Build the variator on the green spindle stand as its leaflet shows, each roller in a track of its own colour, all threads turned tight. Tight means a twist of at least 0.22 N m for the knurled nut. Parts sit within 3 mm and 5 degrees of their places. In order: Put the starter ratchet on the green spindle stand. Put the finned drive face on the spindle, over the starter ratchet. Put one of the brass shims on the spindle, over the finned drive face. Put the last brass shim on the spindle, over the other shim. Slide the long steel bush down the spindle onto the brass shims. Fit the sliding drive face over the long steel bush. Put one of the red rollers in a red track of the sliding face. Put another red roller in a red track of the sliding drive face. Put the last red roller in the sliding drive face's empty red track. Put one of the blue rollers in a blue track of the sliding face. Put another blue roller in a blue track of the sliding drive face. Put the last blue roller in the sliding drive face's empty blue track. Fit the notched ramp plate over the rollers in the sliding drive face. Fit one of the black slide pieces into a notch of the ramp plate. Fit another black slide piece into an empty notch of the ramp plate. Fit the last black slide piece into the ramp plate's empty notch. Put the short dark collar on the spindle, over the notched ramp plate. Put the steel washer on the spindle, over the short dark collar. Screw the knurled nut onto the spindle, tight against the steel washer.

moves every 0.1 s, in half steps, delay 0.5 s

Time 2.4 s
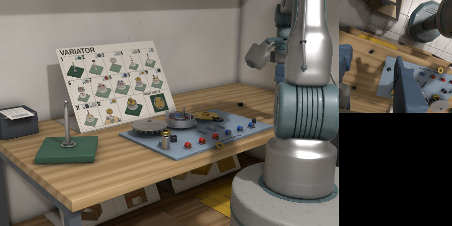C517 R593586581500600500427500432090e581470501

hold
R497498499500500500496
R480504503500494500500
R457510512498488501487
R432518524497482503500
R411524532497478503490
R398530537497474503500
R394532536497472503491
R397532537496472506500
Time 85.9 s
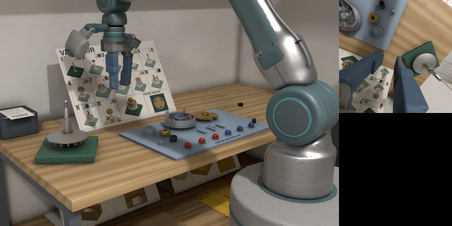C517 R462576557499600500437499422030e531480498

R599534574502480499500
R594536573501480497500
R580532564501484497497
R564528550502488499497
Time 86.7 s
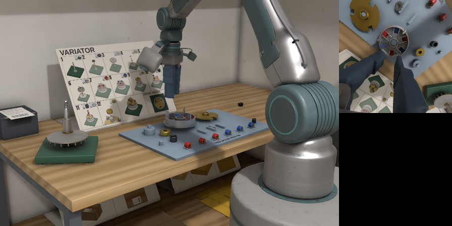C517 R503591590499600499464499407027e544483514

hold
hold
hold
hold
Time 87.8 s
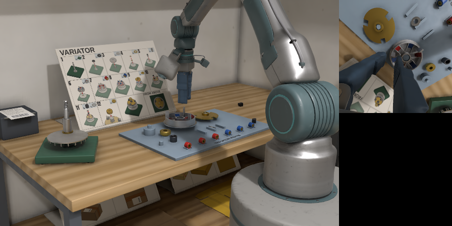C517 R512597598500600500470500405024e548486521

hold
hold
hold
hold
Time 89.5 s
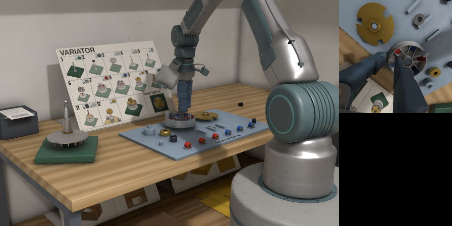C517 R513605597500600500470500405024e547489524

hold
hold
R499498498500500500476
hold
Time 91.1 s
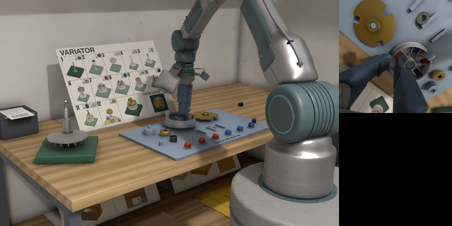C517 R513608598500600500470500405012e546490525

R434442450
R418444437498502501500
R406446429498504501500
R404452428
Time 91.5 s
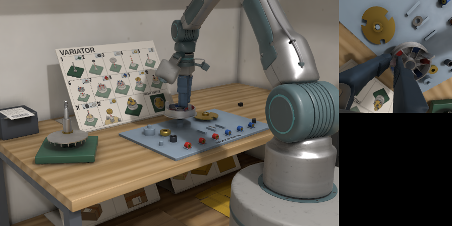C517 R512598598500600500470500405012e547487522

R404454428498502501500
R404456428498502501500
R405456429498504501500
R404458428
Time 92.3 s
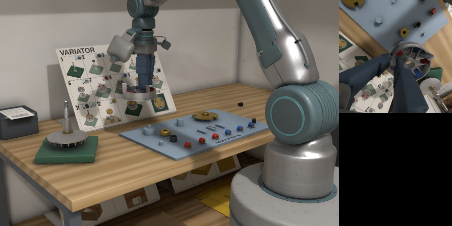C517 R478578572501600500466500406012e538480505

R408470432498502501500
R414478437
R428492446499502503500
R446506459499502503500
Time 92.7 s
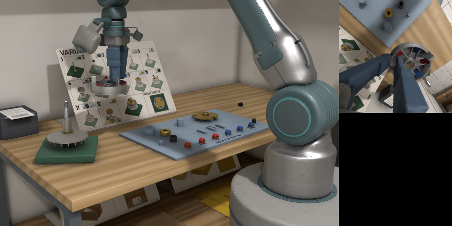C517 R457570557501600501464501407012e530480499

R469528475
R487546488
R499550496
R502542499
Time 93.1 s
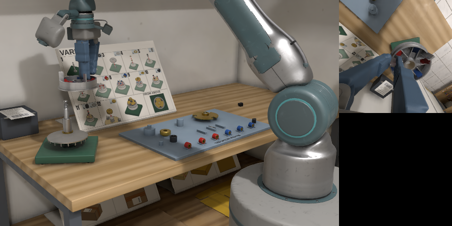C517 R438565543501600500462501407012e520485495

R504524500
hold
hold
hold
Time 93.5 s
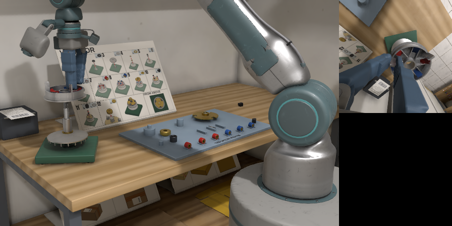C517 R431572538500600500462500408012e515488494

hold
hold
R504496500
R505496502
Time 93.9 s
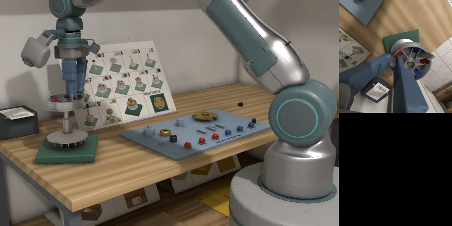C517 R431577538500600500462500408012e514489494

R505496502
hold
hold
hold
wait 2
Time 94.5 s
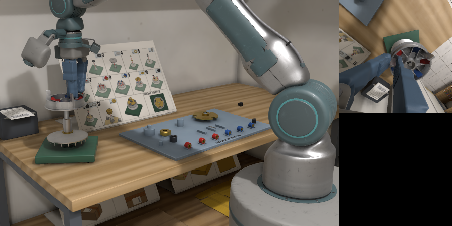C517 R432577538500600500462500408012e514489494

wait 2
R504510499
R501522497499500503500
R501526497
R501518497
R504518499
R502520499
R503532501
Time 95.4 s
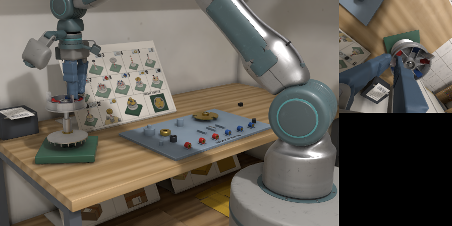C517 R432579538500600500462500408012e514489494

R502540499
R504538499
R504524499
R504508500
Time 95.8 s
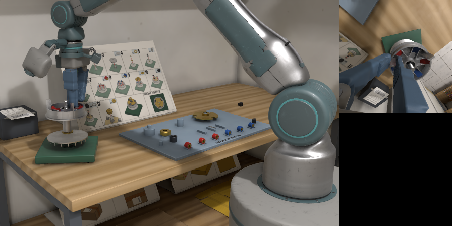C517 R431585538499600500462500408012e513490495

hold
hold
R502500499500500500510
hold
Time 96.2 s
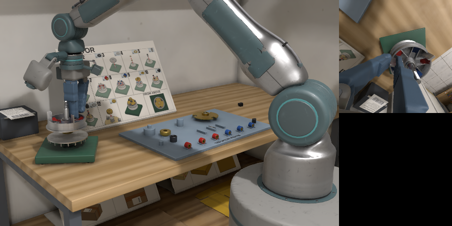C517 R431593538499600500462500408012e511493496

hold
hold
hold
R504496500
hold
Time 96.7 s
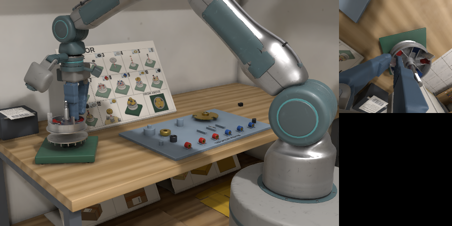C517 R431594538499600500462499408012e511493496

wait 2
R502480499
R504462499
R508448499500502500500
R518450497500504500500
R548468497498508501500
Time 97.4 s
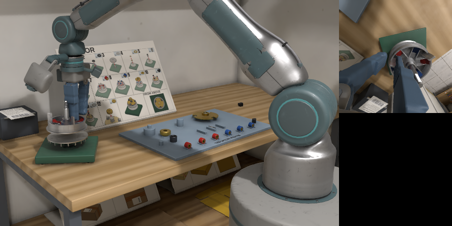C517 R431594538499600500462499408022e510493496

R581488495496512501500
R605506494496514501500
R616516494497516503503
R619524493496518501503
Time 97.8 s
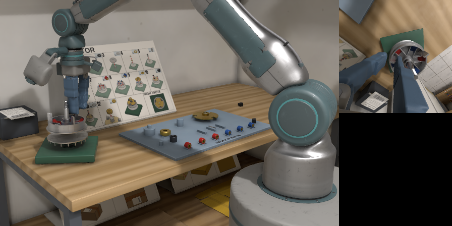C517 R432588538499600500461499408022e512491495

R619526493496520501500
R617530494496520501500
R617530494496518501500
R617530494496518500500
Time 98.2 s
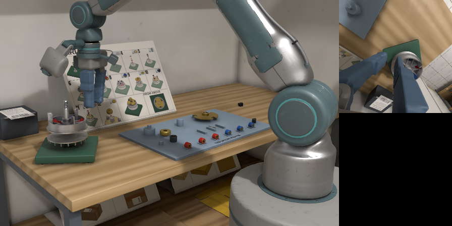C517 R446585537498600498454497411022e523482493

R615530492496518501500
R613532493496518501500
R609532493496516501500
R591530493497514499500
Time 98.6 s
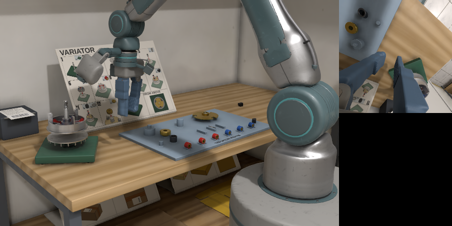C517 R471591536495600496442494419025e538474490

R571526494499510498500
R550524496499508498500
R537524496499506498500
R521514498
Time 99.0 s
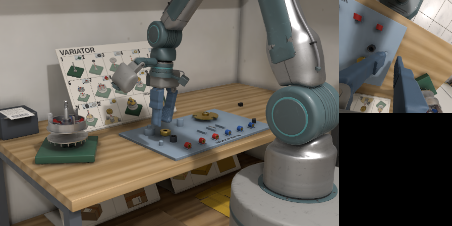C517 R495598535492599494432490427025e549469488

hold
hold
hold
hold
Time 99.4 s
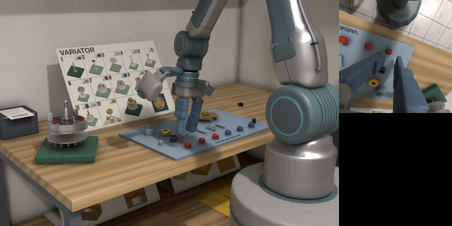C517 R511604534491599493427488433025e554468489

hold
R499500498
hold
hold
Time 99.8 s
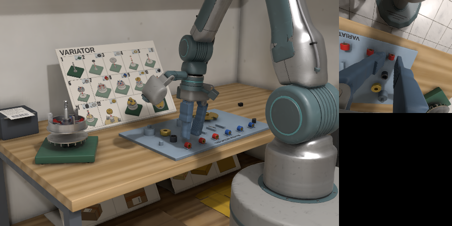C517 R513606534492599492426489434025e554468490

hold
hold
R501498497
hold
hold
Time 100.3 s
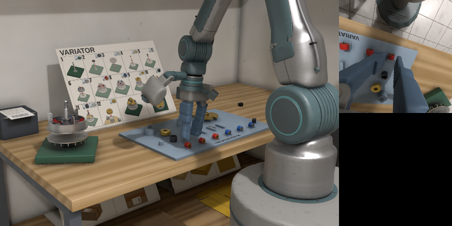C517 R513607534492599492426489434025e554468490

hold
R499508498
R497518499
R497522499500498500500
R500520500
R502518499
R504514500
R503506501
hold
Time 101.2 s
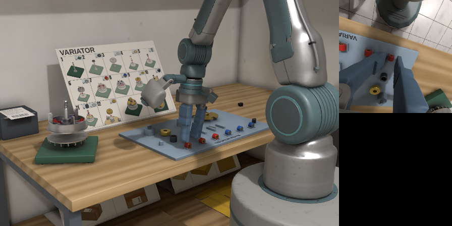C517 R513609534492599492426489434025e553469491

hold
R501498497501500502484
hold
R502498499500500500500
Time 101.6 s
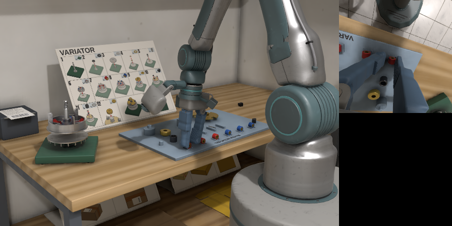C517 R513613535492599492426489434025e551471495

hold
hold
hold
R490478497
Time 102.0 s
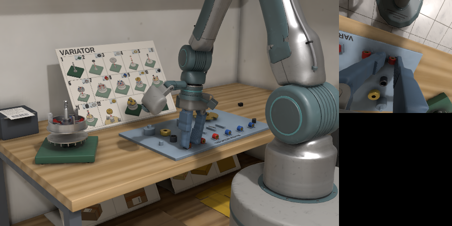C517 R513613535491599492426488434022e551471495

R476458499
R444446498500502500500
R414446499
R392450498500504500500
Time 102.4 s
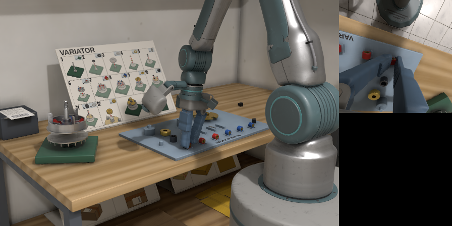C517 R513613535492599492426489434011e551471495

R385454497
R381460496499504503500
R380462499499504503500
R380462499
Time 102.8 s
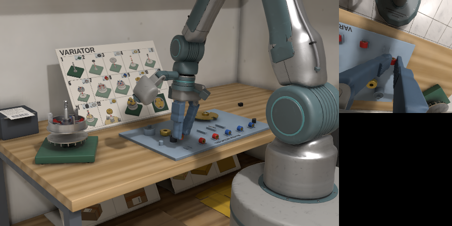C517 R505605534492599493426489434011e551469491

R382462498501502502500
R382464498501504502500
R382468498499504503500
R392474498
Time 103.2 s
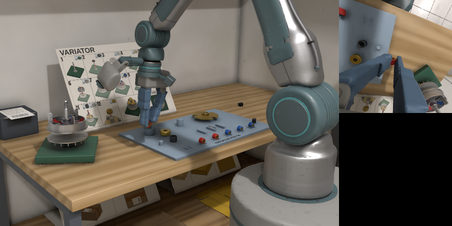C517 R480596534492599493424489436011e543471490

R408480499499502503500
R429488499
R446500499501502502500
R470516501
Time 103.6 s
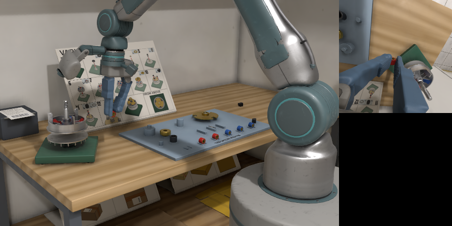C517 R455588534492599493422490438011e531477491

R491526499
R502518499
R504504500
hold
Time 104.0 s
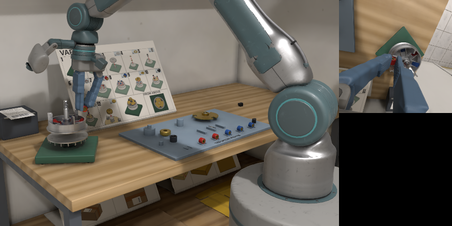C517 R436586533492599493421489439011e520485493

hold
hold
hold
hold
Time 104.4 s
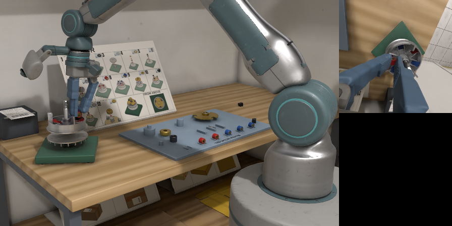C517 R433590533492599493421489440011e516488494

R504496500
hold
hold
hold
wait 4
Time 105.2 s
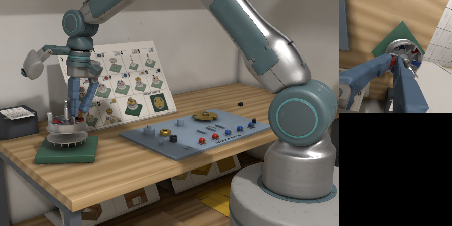C517 R434590533491599493421489440011e516487494

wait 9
R502504499
R499510498
R499512498
R502508499
hold
R502502499
hold
R502498499
R502496499500502500508
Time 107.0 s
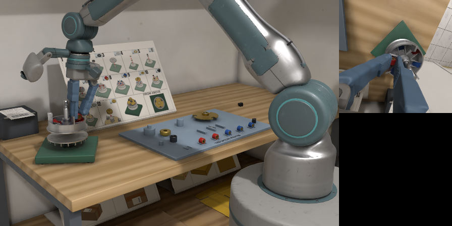C517 R433592533491599493421489440011e515488495

hold
hold
hold
hold
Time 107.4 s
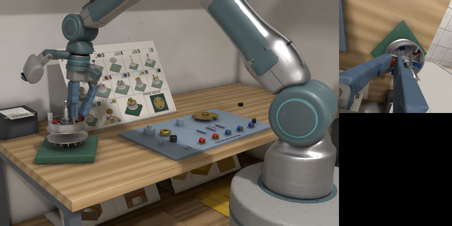C517 R433593533491599493421489440011e515489495

hold
R504480499
R506460500
R517452500501498502500
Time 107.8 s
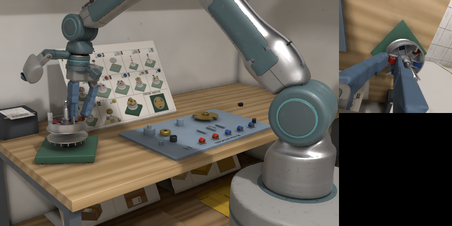C517 R433593533491599493421489440019e515489495

R536460504
R569480508498496501500
R599496512500496500503
R618512513500496500500
R625518512499494498504
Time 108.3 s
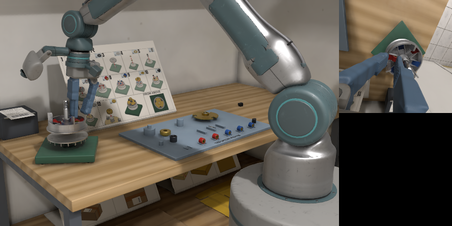C517 R433589533491599493421489440019e516487494

R625524514499494498500
R623526513499494498500
R625528512499494498500
R625528512501494497500
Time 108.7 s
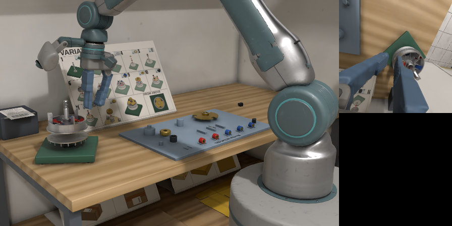C517 R446585535491599493422488438019e526480492

R623528513501494497500
R622530511501494497503
R620530512501494497500
R616530511
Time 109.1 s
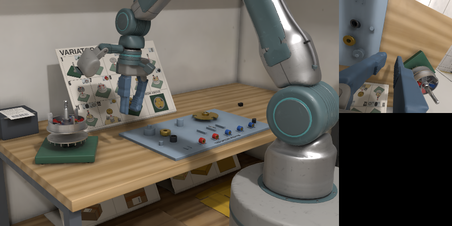C517 R472590538490599492425488435023e539473491

R598528510501496497500
R578528509499496498500
R556526506
R540526504501498497500
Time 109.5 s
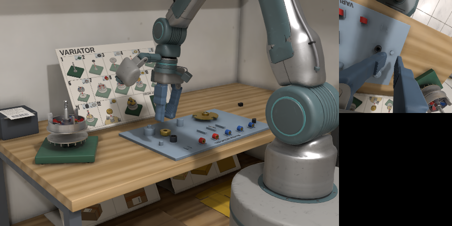C517 R498596541491599492428488432023e550470491

R522516500
hold
hold
hold
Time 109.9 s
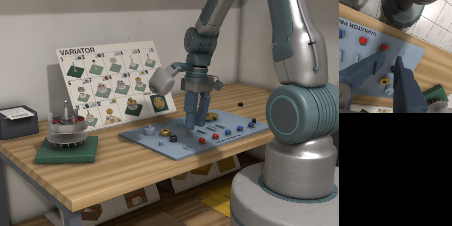C517 R518603543491599492430488429026e557469492

hold
hold
R499498498
hold
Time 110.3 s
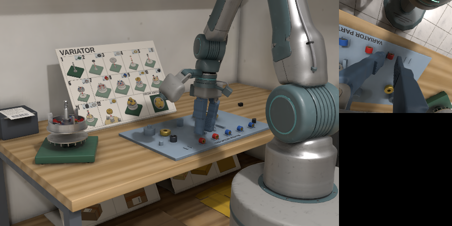C517 R524607544492599492431488429026e558469495

R499498498
hold
hold
hold
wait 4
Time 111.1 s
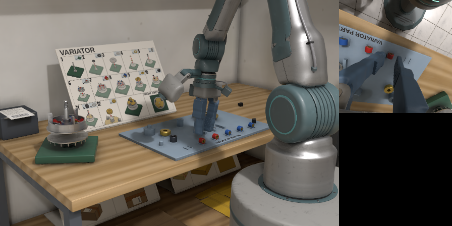C517 R524606544492599492431489429026e557469495

R502508499500508500500
R502518499500516500500
R502522499500514500500
R500520500
R503518501
R503514501
R503508501
hold
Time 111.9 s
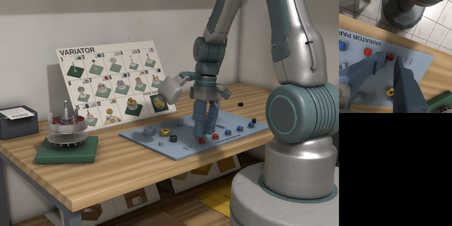C517 R524609544492599492426489434026e557470496

hold
R501496497
hold
hold
